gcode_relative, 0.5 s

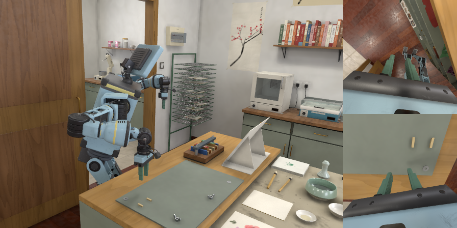R 194 -557 97, 0 0 -100, -46 -89 0, 41. L 342 307 241, 0 0 -100, 1 -100 0, 30. Base. Camera 196 -1764 742, 10 96 -26, 100 -9 4

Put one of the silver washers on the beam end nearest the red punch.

T1 G91 G1 X-75.3 Y-59.0 Z-30.4 A0.3 B-0.2 C-11.7 S40.8
